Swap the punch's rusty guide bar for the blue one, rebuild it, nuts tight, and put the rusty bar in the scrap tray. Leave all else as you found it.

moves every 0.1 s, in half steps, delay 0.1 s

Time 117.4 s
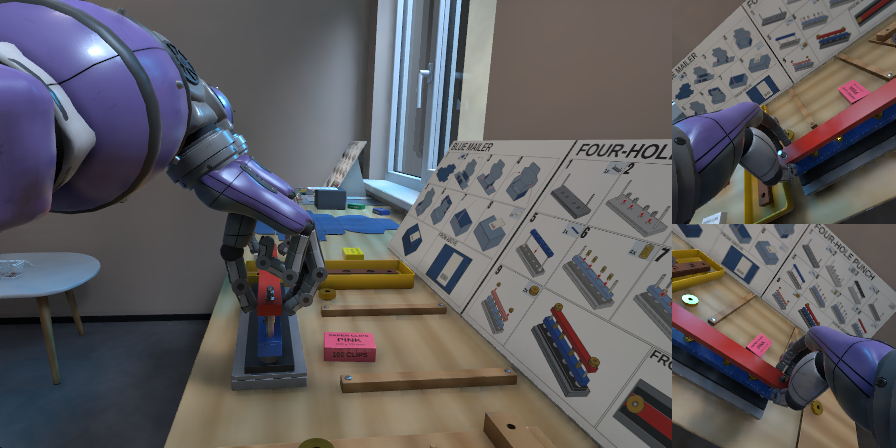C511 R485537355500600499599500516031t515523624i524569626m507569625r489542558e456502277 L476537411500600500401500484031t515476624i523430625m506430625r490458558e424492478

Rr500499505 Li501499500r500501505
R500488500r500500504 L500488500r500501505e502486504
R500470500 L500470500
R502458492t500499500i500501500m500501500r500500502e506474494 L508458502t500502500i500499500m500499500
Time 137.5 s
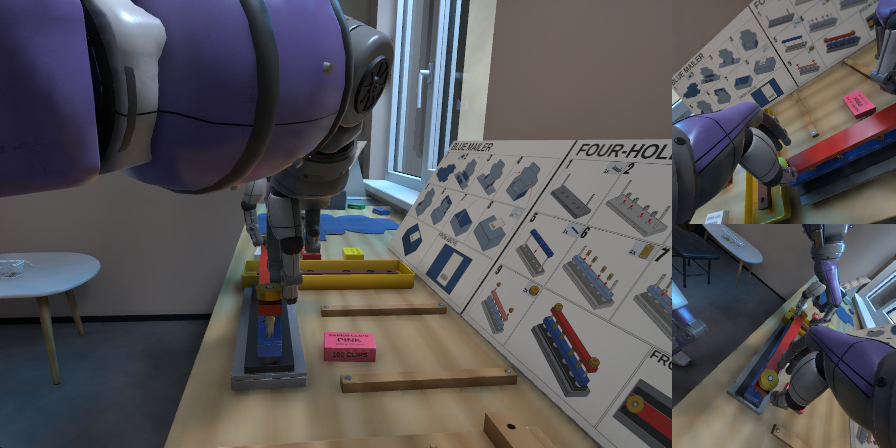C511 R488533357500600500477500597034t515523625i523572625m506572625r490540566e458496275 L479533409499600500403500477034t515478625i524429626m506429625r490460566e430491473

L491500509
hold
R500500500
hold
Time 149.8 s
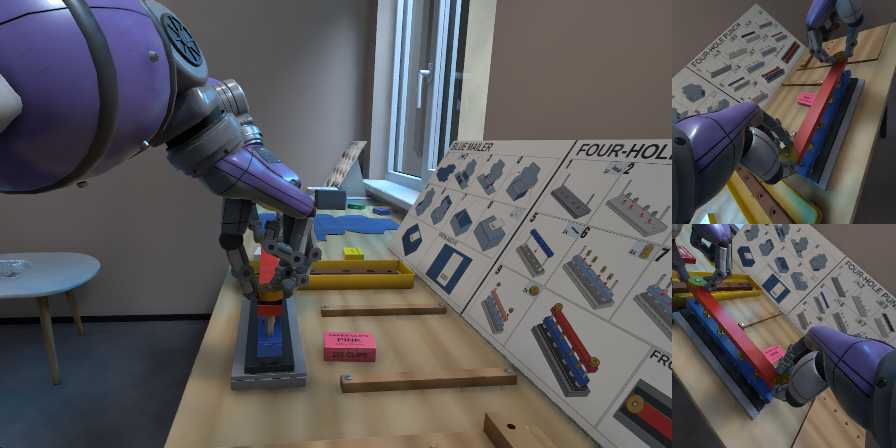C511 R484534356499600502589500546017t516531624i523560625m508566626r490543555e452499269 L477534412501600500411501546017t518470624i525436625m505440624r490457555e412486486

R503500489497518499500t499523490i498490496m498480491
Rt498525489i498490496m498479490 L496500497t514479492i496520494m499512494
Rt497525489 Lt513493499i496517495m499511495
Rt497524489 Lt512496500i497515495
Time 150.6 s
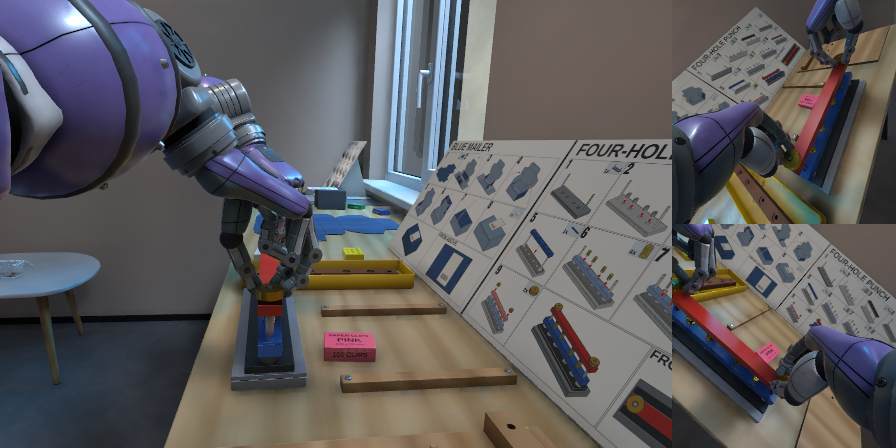C511 R484534357500600503594499535010t520535623i522557624m509565625r490543555e454501273 L478533411503600500412502548000t507449617i525442625m507444624r490457555e413486485

Lt510497500m499509496
R500500500500500500500t497524490i499494498 L500500500500500500500
Lt510496500i497513496
R499500498 Lt509496499
Rt497524489i499497499 Lm499508496
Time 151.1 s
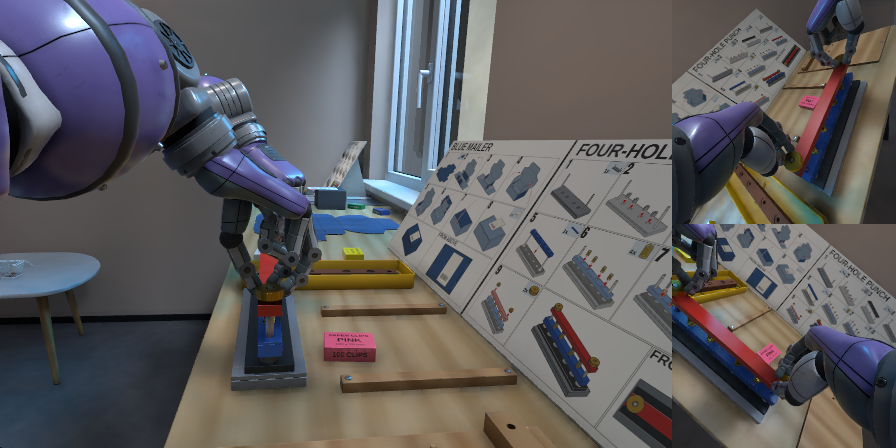C511 R484534357500600503594498534010t519535623i523554623m508565625r490543555e454501273 L479533411503600500412503548000t508450618i525444626m507444625r490457555e413486485

L496502500t509496498i497512495
Rt498514495i500498499m498488495 Lt508499499i497510496m499507497r500500501
Rt500501500i500499500m500499500 Lt507512502i498500498m499497499r500501504
Rt500499500i500501500m500501500 Lt506527505i500488500m500484501r500501505
Rt500499500i500502500m500501500 Lt504533505i500482500m500480501r500503507
Rt500499500i500502500m500502500 Lt506535506i500482500r500502507
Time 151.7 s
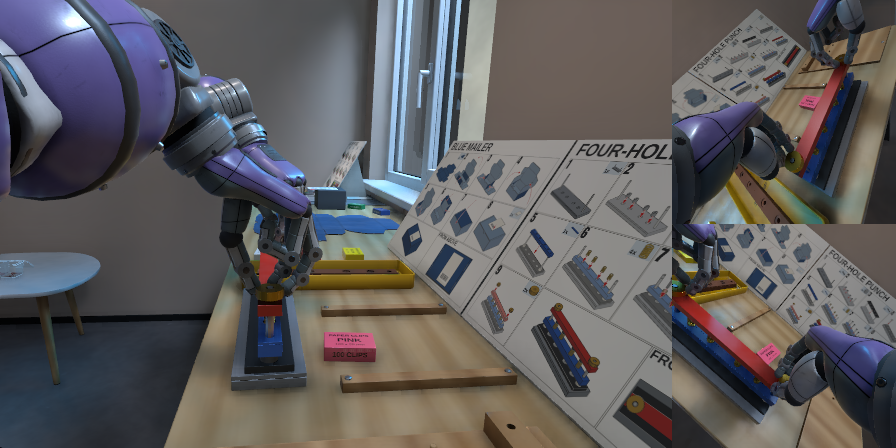C511 R484534357500600503594499534013t519533623i523556623m508567626r490543555e454501273 L479532411504600500412503548005t509456617i524438625m506434626r490458560e413486485

Rt500498500i500503500m500502500 Lt507531505i499491500m500494500
Rt498490500i500512501m500507499r500499503 Lt507526504m500499499
Rt497487500i501519501m499510499r500497506 Lt503509502
Rt497490501i500516501m498507500r500497507 Lt499494501
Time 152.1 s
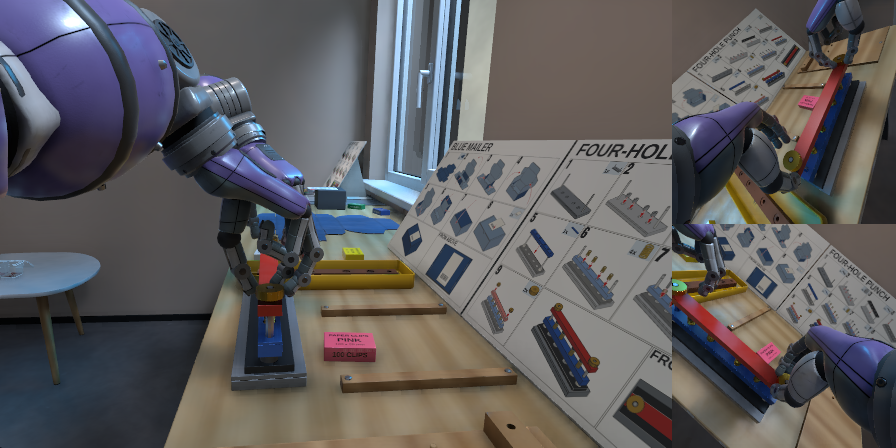C511 R484534357500600503594499534020t519530623i523560624m508570625r490543556e454501273 L478533411503600500412502548050t517490623i524425626m506424626r490460566e413486485

Ri500507501m498501501r500499506 Lt497490500m500501500
Rt499498501r500500504 Lt498492500
Rm500498500r500500503 Lm500501499
R503500496r500500502 L497500499
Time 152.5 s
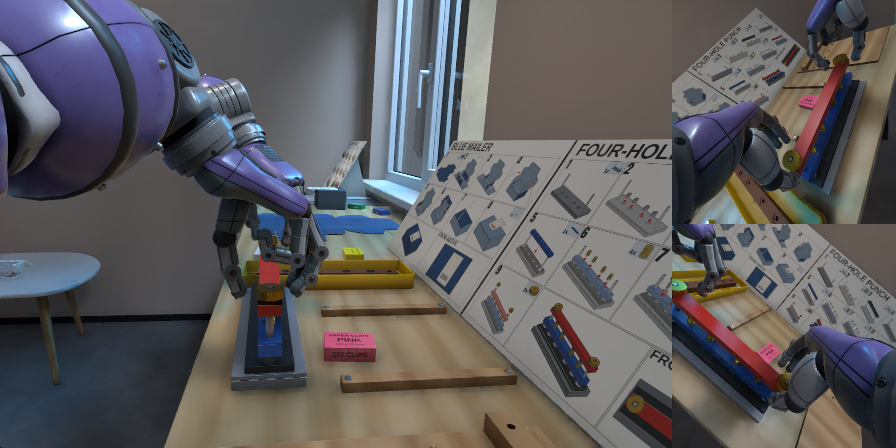C511 R484534357500600503594499534041t516519624i523575625m506576626r490540564e454501273 L478533411503600500412502548044t516483624i524425626m506425626r490460566e413486485

R507500487498502501500 L490504498501500502500
R508500485496486502500 L487506498502498504500
R504500491498452501500
R501500497500424500500
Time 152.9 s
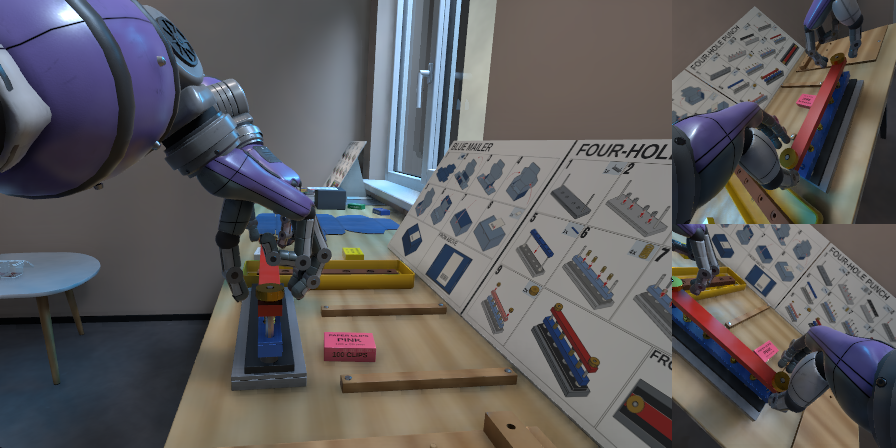C511 R485534355500600501593500538041t516519625i523575625m507575625r490540566e453500271 L477534411502600500412501547042t515482624i524425626m506425625r490460566e413487485

R500500500502414499500
R501498502502412499500
R501498502502412499500 L500500500
R500500500502412499500
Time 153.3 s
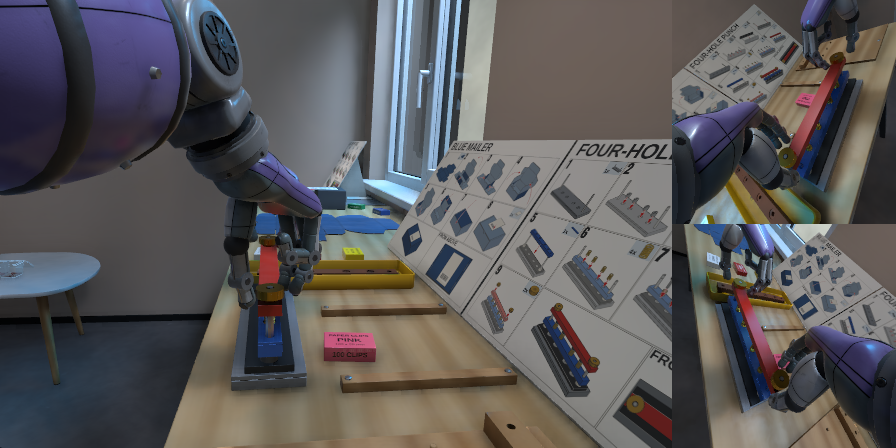C511 R485534355499600500556500583041t516519625i523575625m507575625r490540566e448496264 L476534411501600501412501547042t515482624i524425626m506425625r490460566e413487485

R500500500502410499500
R501500502502428499500e524500523
R501500502502462499500
hold
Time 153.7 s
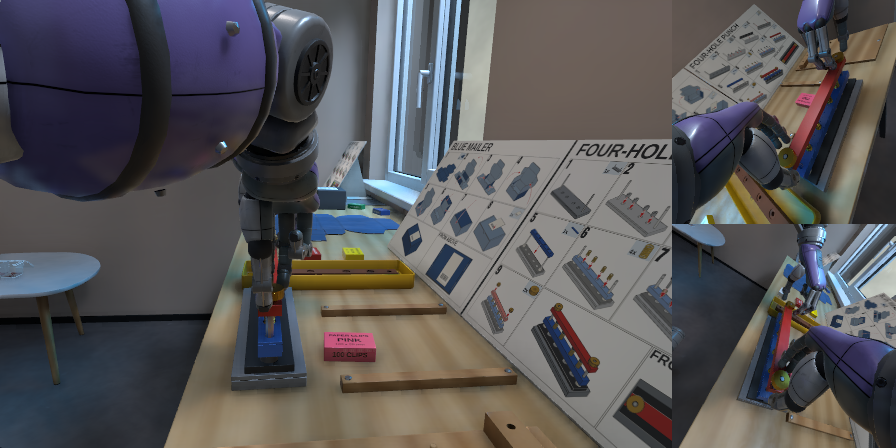C511 R485534355499600501499499600041t516519625i523575625m507575625r490540566e451496268 L476534411501600501412501547042t515482624i524425626m506425625r490460566e413487485

hold
hold
R500498500 L500498500
Rt499504500i500497500m500497500 L498498501t500498500i500504499m500502500
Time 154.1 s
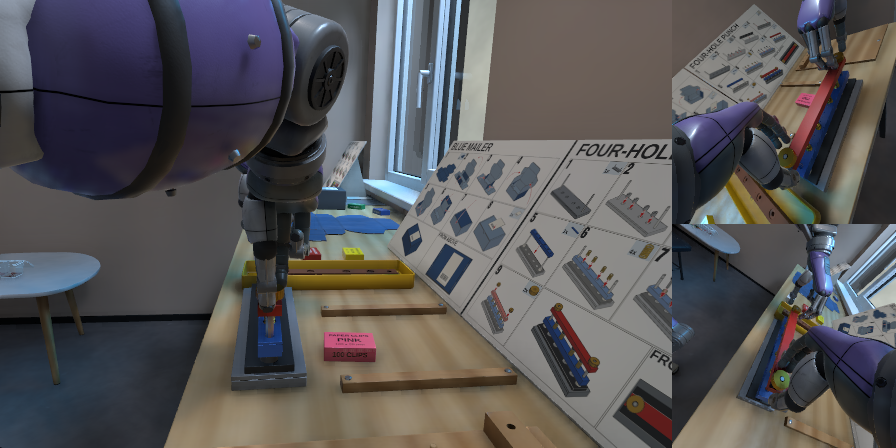C511 R485534355500600501494499600041t516519625i523575625m507575625r490540566e452496268 L476534411501600501412501547042t515482624i524425626m506425625r490460566e413487485

Rt499509500i500492500m500491500 L498498501t500492500i500509499m500508500
Rt500513500i500488500m500488500 Lt500489500i500512500m500511500
Rt500511500i500488500m500488500 Lt499489500i500511500m500512500
Rt501508498i500496499m499496499r500500499 Lt499491500i500504500m500505500
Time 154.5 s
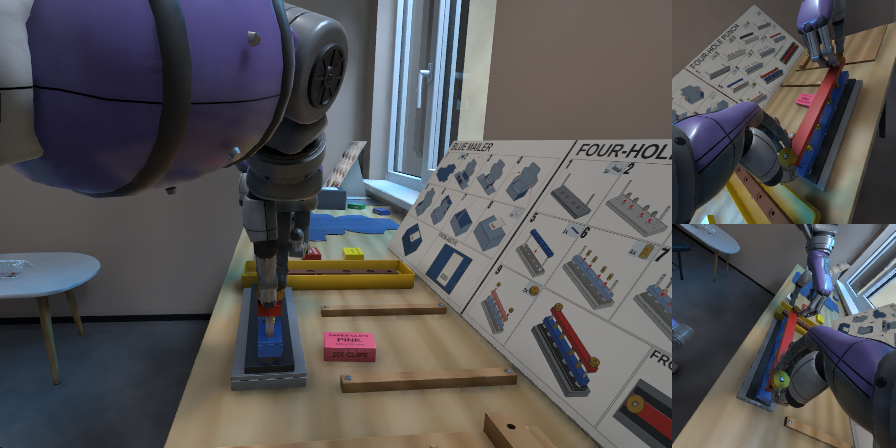C511 R485533355500600501494499600022t515529625i524565626m507565626r490540566e452496268 L476533411501600501412501547022t515473624i524436626m506435625r490460566e412486485

Rt502519493i499492497m499492495r500500497 Lt500501500i500501500m500500499
Rt503531486i498487494m499486492 Lt501488496i499506498m499506497r500499499
Rt503531486i498486495m499485493r500500497 Lt502476491i498513496m499512495r500500497
R501498502500502500500t503532486i497483494m499483493r500500497 Lt504467486i497517493m499516493
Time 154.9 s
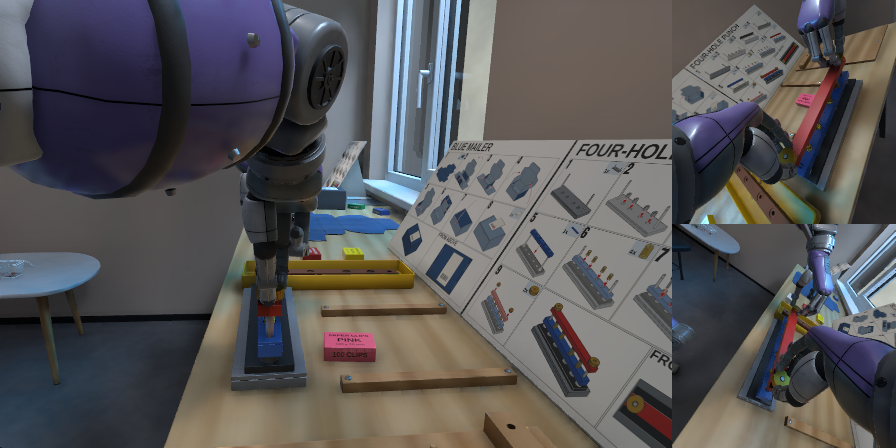C511 R485534355500600501494499600018t516531624i524564625m506565625r490540563e452496268 L476533411501600501412501547020t516471624i524437625m506436625r490460565e412486485

R501498502500514500500 Lt503469487r500500497
R501498502500528500500r500500497 Lt503468487i497518494m500517493r500500497
R500498500500534500500r500501497
R503498501500536500500 Lt502468486r500500497
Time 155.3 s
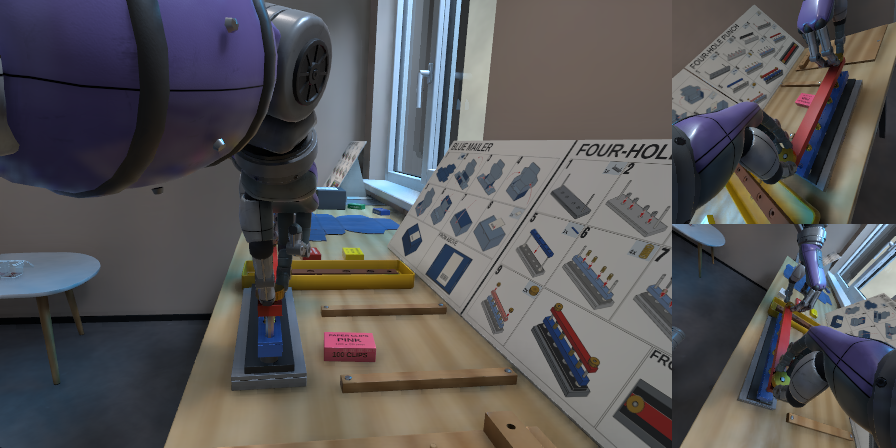C511 R485534355499600501510499599018t513531624i524563625m505565625r490541559e450495266 L476533411501600501412501547018t516470624i524438625m507437625r490460561e412486485

R503498501500536500500
R503498501500536500500t507532486i497485495r500501498 Lt502468486i497517493r500499497
R504498500500536500500 Lt502469487m498516493
R504498500500536500500t511532486m500483492
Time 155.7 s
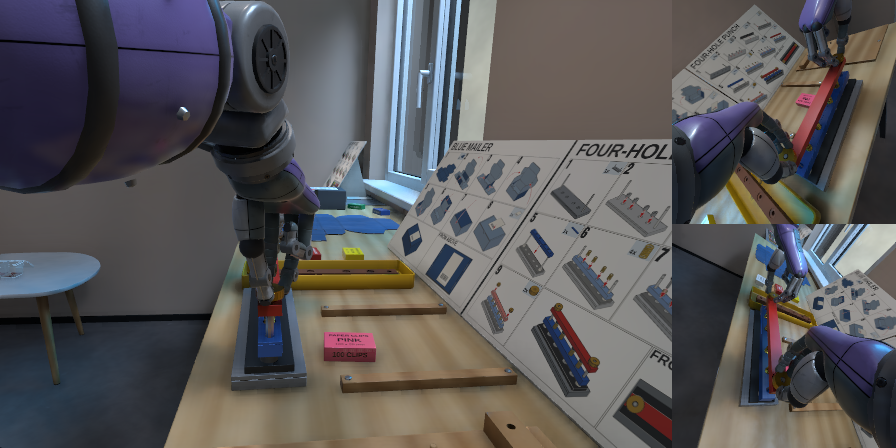C511 R485534355499600501532499595017t509532623i524562625m505564625r490542557e449495265 L476533411501600501412501547018t517470624i524438625m507437625r490459558e412486485

R506498499499536498500r500501499 Lt501470488i497516494m498515493r500499499
R506498499499536498500t514532486
R508498498499528498500
R507498496500520500500t517531486i497488495 Lt502471488r500499499
